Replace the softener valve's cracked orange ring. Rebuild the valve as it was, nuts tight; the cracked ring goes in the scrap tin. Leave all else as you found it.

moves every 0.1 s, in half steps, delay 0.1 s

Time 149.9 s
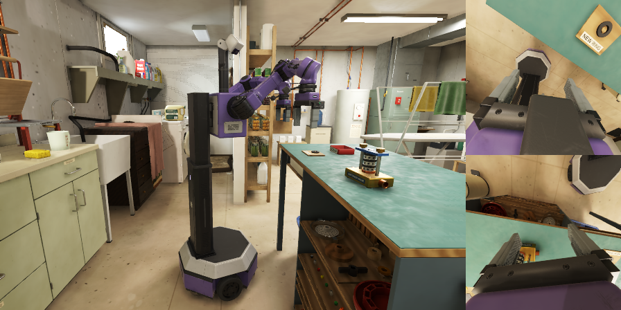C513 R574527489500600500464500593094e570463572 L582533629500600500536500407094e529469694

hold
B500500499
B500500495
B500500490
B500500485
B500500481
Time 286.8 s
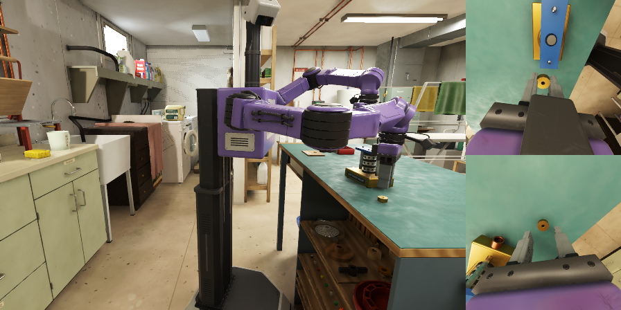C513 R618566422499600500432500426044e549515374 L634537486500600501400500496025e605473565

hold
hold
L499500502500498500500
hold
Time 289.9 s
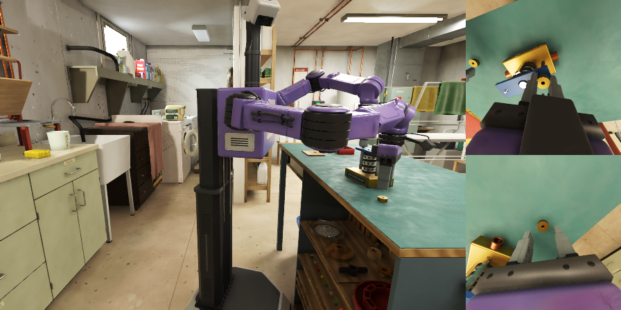C513 R618566422499600500432500426044e549515374 L632545482500600500554500584025e607476561

L499502502500658500500
L499502502500658500500
L499502502500658500500
L499502502500658500500
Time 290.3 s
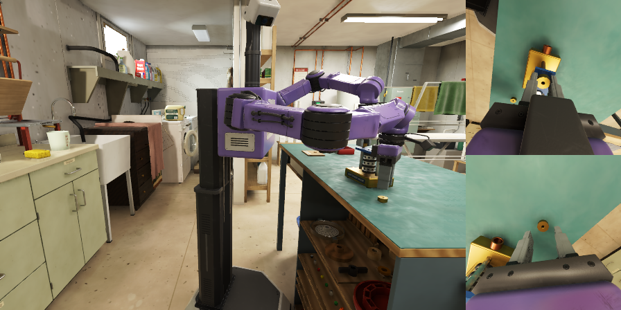C513 R618566422499600500432500426044e549515374 L632545482500600500599500510025e607476561

L499502502500658500500
L499502502500658500500
L499502502500658500500
L499502502500656500500
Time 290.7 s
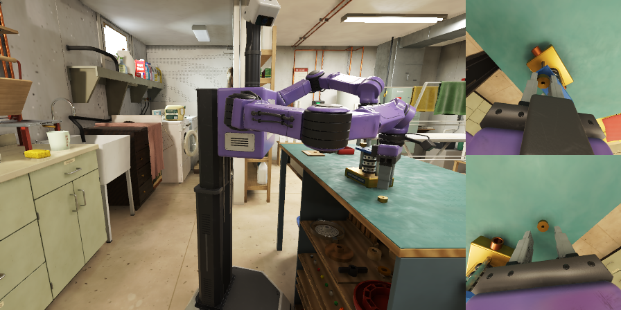C513 R618566422499600500432500426044e549515374 L632545482500600500570500428025e607476561

L499502502500654500500
L499502502500642500500
L499502502500602500500
L499502502500556500500
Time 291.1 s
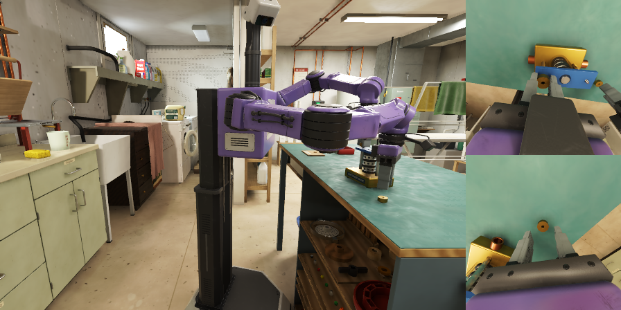C513 R618566422499600500432500426044e549515374 L632545482500600500490500400025e608476561

hold
hold
hold
hold
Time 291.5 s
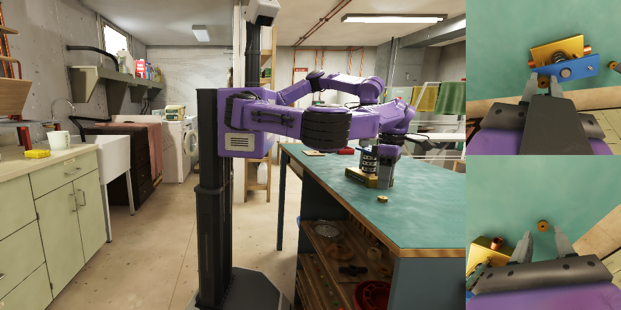C513 R618566422499600500432500426044e549515374 L632545482500600500467500406025e608476561

L499504502500494500512
L499502502500480500500
L499502502500438500500
L500498500500396500500
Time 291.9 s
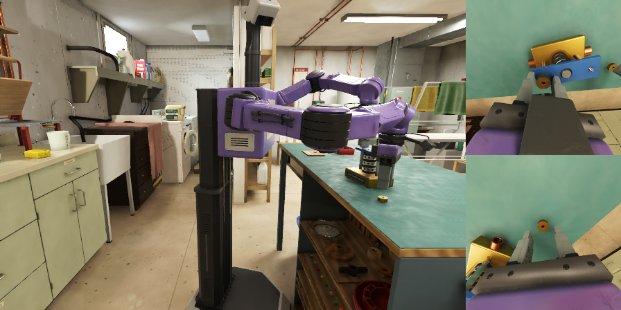C513 R618566422499600500432500426044e549515374 L632546482500600500473500404037e608477561

L500498500500362500500
L500498500500350500500
L500500500500344500500
L500500500500344500500
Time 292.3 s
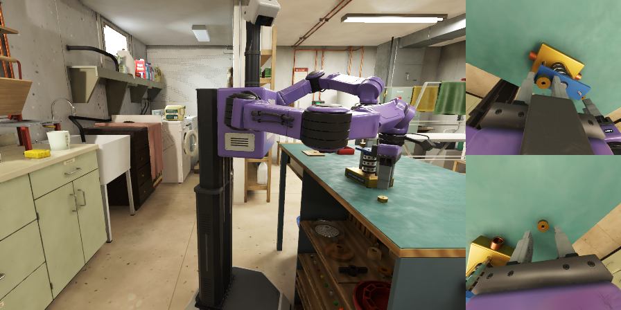C513 R618566422499600500432500426044e549515374 L632546482500600500536500407037e608477561

L500500500500344500500e498494499
L500498500500344500500
L500498500500344500500
L499498502500344500500
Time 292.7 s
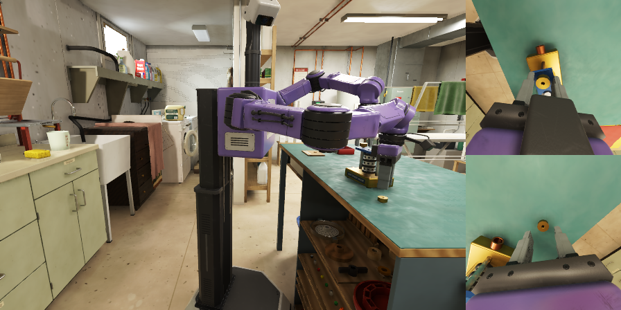C513 R618566422499600500432500426044e549515374 L632546482500600500598500481037e608476561

L499500502500344500500
L500500500500344500500
L500500500500344500500
L500498500500344500500
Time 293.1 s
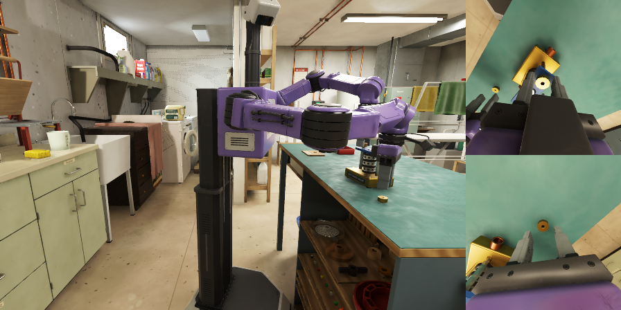C513 R618566422499600500432500426044e549515374 L632546482500600500577500564037e607476561

L500498500500344500500
L500498500500344500500
L500500500500344500500
L500500500500344500500
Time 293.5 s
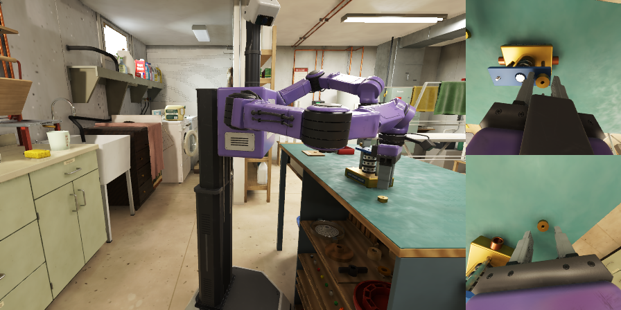C513 R618566422499600500432500426044e549515374 L632545482500600500498500600037e608476561

L500500500500344500500
L500498500500344500500
L500498500500344500500
L500498500500344500500
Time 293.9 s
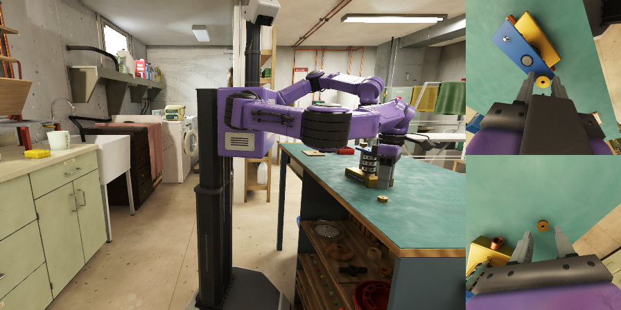C513 R618566422499600500432500426044e549515374 L632545482500600500420500561037e608476561

L500500500500348500500e495492496
L498500499500358500500
L497500500500400500500
L499498502500446500463
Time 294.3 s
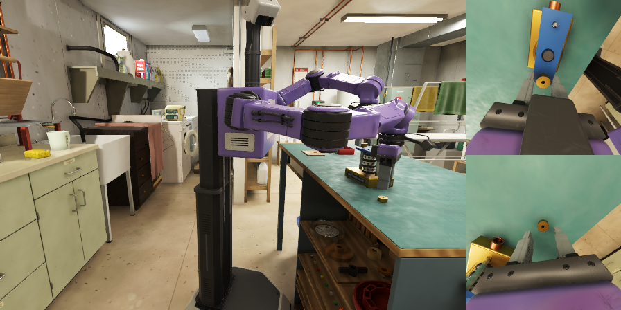C513 R618566422499600500432500426044e549515374 L632545482501600500402501480037e607475561

L499500502500488500500
L502500501499516502500
L500500500500560500500
L500500500500604500500
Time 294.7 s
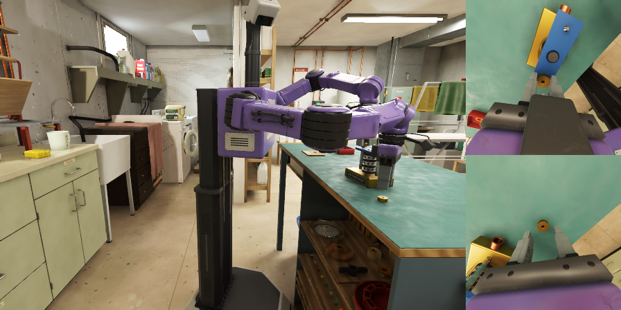C513 R618566422499600500432500426044e549515374 L632545482500600500404500472026e607475561

L500500500500638500500
L500500500502652501500
L500500500500656500500
L499500502500656500500
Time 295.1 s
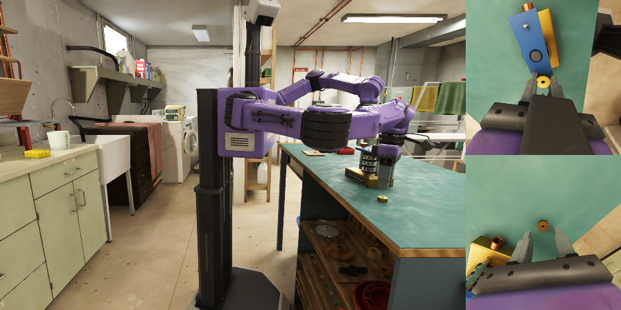C513 R618566422499600500432500426044e549515374 L632545482500600500411500545026e607475561

L499500502500656500500
L499500502500656500500
L499500502500656500500
L499500502500656500500
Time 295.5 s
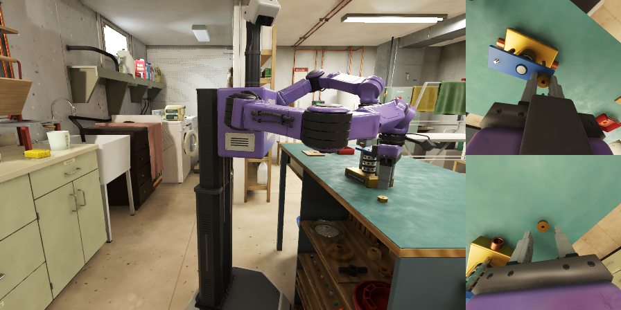C513 R618566422499600500432500426044e549515374 L632545482500600500480500598026e607476561

L499500502500656500500
L499500502500656500500
L498500503500656500500
L498500503500658500500
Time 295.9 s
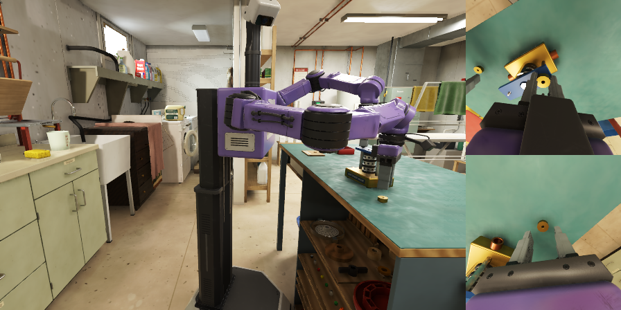C513 R618566422499600500432500426044e549515374 L632545481500600500564500577026e607476561

L498500503500658500500
L499500502500656500500
L499500502500656500500
L500500503500656500500
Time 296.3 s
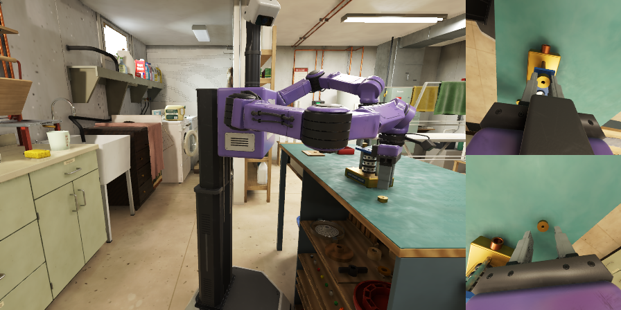C513 R618566422499600500432500426044e549515374 L632545481500600500600500498025e607476561

L500500503500656500500
L500500503500656500500
L500500503500656500500
L500500503500656500500
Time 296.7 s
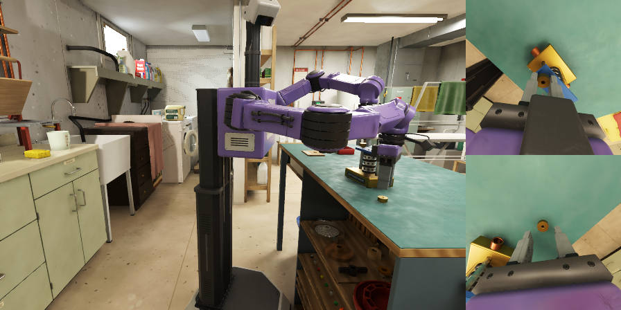C513 R618566422499600500432500426044e549515374 L632545482500600500561500421025e607476561

L500500503500652500500
L500500503500642500500
L500500503500600500500
L500500503500554500500
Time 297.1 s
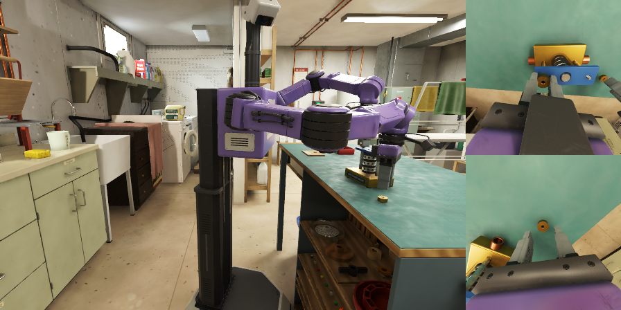C513 R618566422499600500432500426044e549515374 L632545482500600500481500402025e607476561

hold
hold
hold
hold
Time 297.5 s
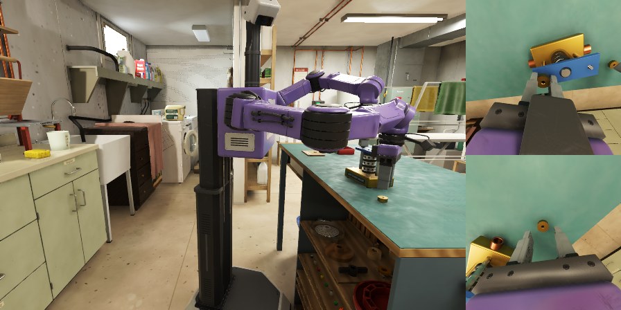C513 R618566422499600500432500426044e549515374 L632545482500600500466500406025e607476561

L500500503500492500512
L500500503500478500500
L499500502500438500500
L500500500500394500500
L498500499500362500500
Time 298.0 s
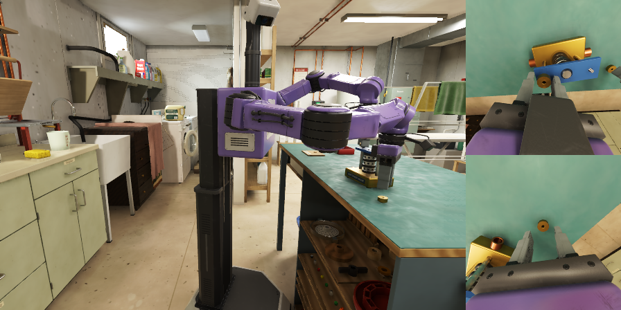C513 R618566422499600500432500426044e549515374 L632545482500600500478500402037e607476561

L500500500500348500500
L500500500500346500500
L500500500500344500500
L500498500500344500500
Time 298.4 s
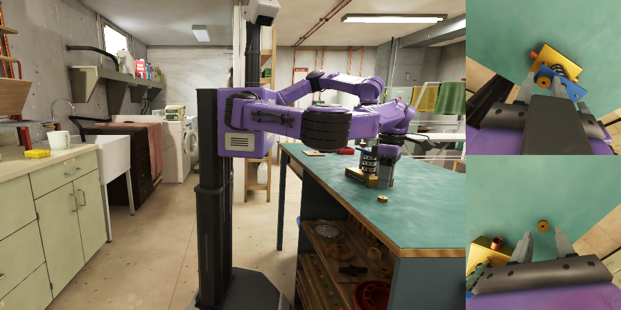C513 R618566422499600500432500426044e549515374 L632545482500600500556500417037e608476561

L500498500500344500500e497494500
L500500500500344500500
L500500500500344500500
L500500500500344500500
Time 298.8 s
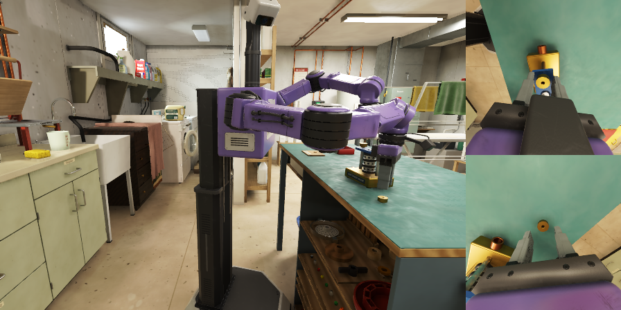C513 R618566422499600500432500426044e549515374 L632545482500600500600500492037e607476561

L500500500500344500500
L500500500500344500500
L500500500500344500500
L499500502501344498500
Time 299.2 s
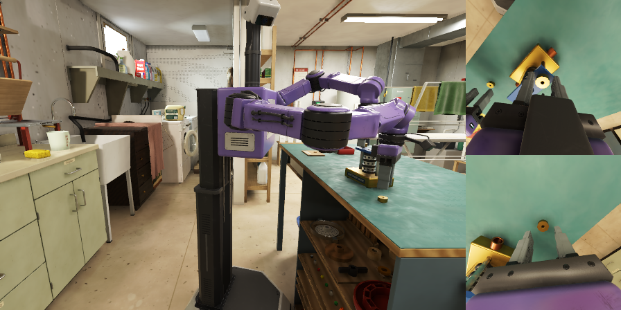C513 R618566422499600500432500426044e549515374 L632545482500600500569500573037e607476561

L499500502501344498500
L500500500500344500500
L500500500500344500500
L500500500500344500500
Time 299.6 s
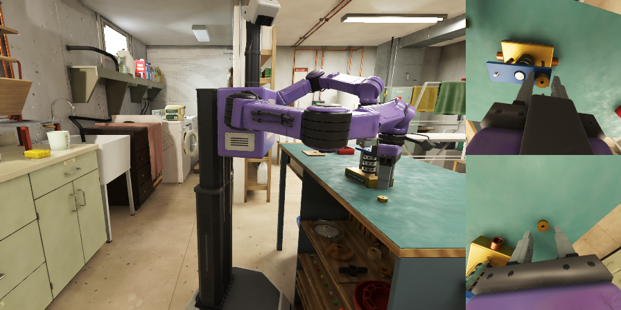C513 R618566422499600500432500426044e549515374 L632545482500600500497500600037e607476561

L500500500500344500500
L500500500500344500500
L500498500500344500500
L500498500500348500500
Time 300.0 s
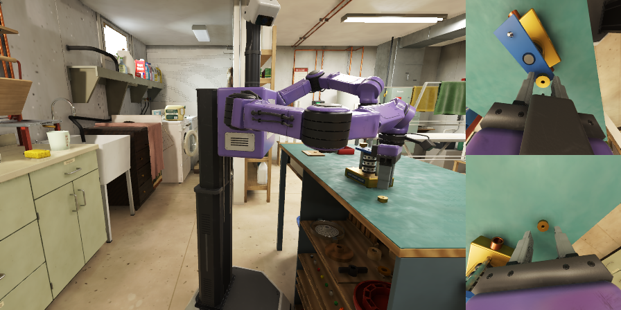C513 R618566422499600500432500426044e549515374 L632545482500600500414500551037e607476561

L500500500500358500500
L498500499500400500500
L498500499500446500463
L500500500500488500500
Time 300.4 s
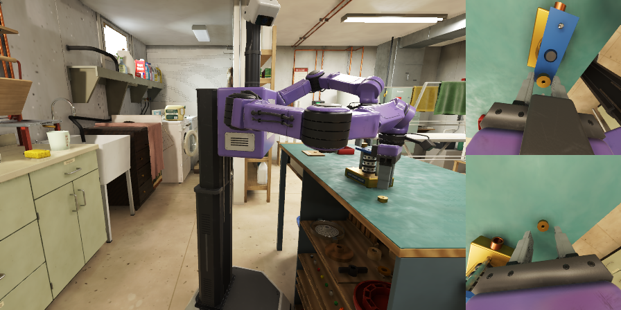C513 R618566422499600500432500426044e549515374 L632545482500600500404500474037e608476561

L500500500500516500500
L502500501500562500500
L500500500500606500500
L500500500500638500500
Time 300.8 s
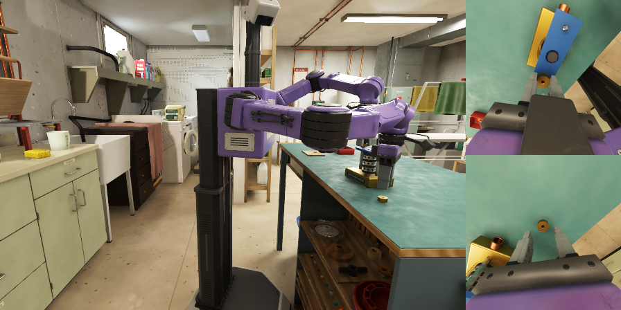C513 R618566422499600500432500426044e549515374 L632545482500600500403500477026e608476561

L500500500500650500500
L499500502500654500500
L499500502500656500500
L499500502500656500500
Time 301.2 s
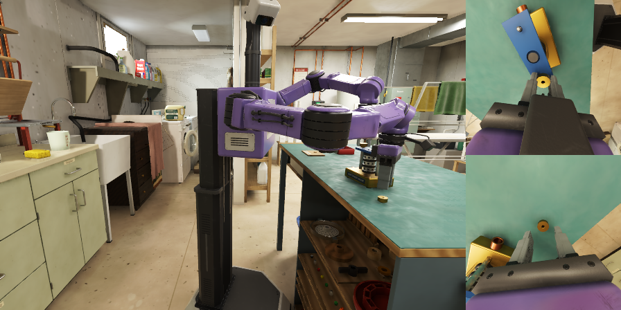C513 R618566422499600500432500426044e549515374 L632545482500600500416500555026e608476561

L499500502500656500500
L499500502500656500500
L499500502500656500500
L499500502500658500500
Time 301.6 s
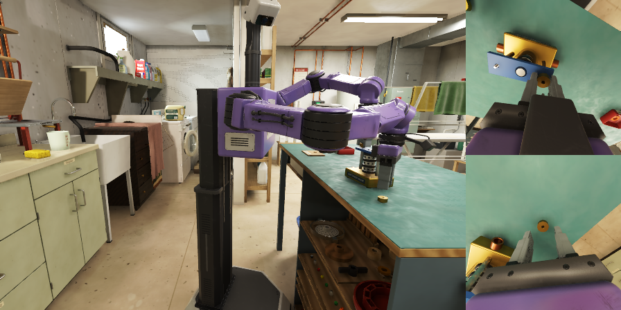C513 R618566422499600500432500426044e549515374 L632545482500600500491500600026e608476561

L498500503500658500500
L498500503500656500500
L498500503500656500500
L499500504500656500500
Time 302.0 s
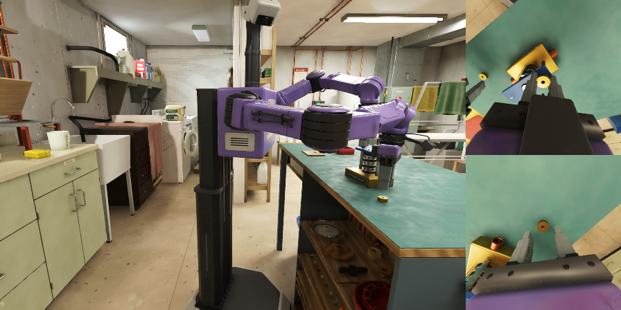C513 R618566422499600500432500426044e549515374 L632545481500600500572500569026e608476561

L499500504500656500500
L499500504500656500500
L500500503500656500500
L500500503500656500500
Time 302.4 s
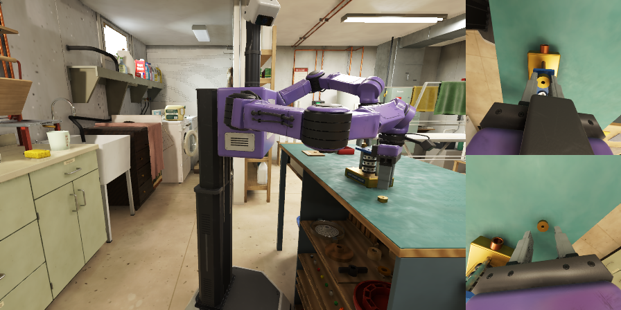C513 R618566422499600500432500426044e549515374 L632545482500600500599500487025e608477561

L500500503500656500500
L500500503500656500500
L500500503500656500500
L500500503500652500500
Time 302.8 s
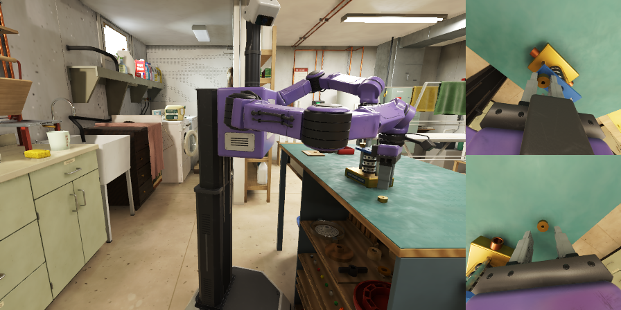C513 R618566422499600500432500426044e549515374 L632545482500600500561500421025e608477561

L500500503500642500500
L500500503500600500500
L500500503500554500500
hold
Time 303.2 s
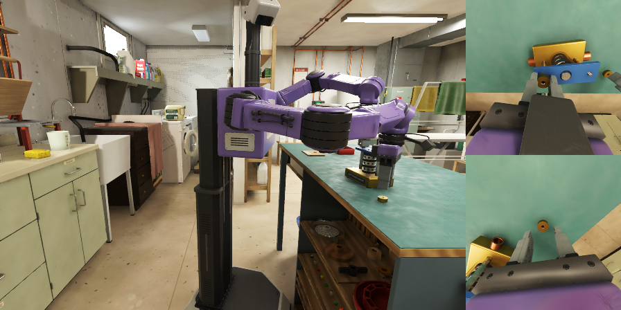C513 R618566422499600500432500426044e549515374 L632546482500600500475500403025e608476561

hold
hold
hold
R500512503 L500500503500492500512
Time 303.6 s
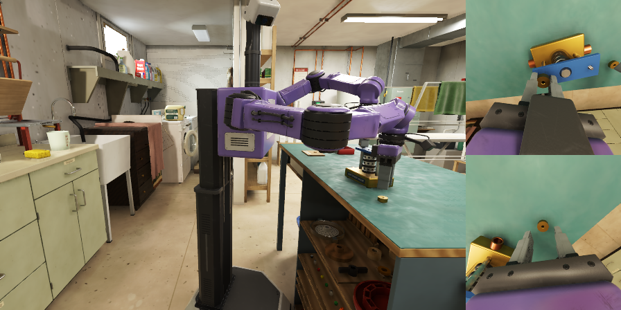C513 R618566422499600500432500426044e549515374 L632546482500600500466500406025e608476561

R500528503 L500500503500480500500
R500548503 L499500502500438500500
R500560500 L500500500500394500500
R500556500 L498500499500362500500
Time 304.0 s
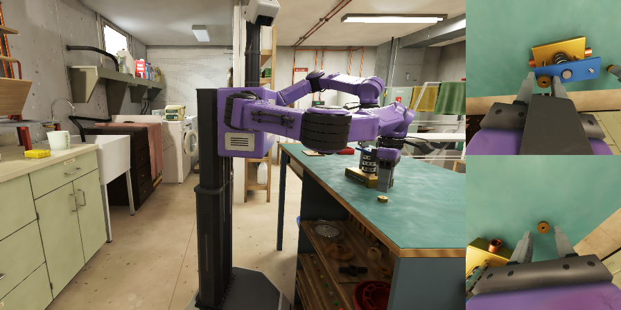C513 R618570422499600500432500427044e550517375 L632546482500600500478500403037e608476561

R500544500 L500500500500348500500
R499524502 L500500500500346500500e497494500
Re497514500 L500500500500344500500
L500498500500344500500
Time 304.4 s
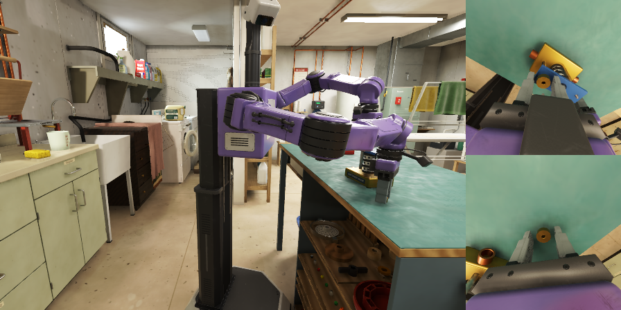C513 R618578422499600500432500426044e549520375 L632546482500600500556500417037e608477561

L500498500500344500500
L500500500500344500500
R500500500 L500500500500344500500
L499500502500344500500
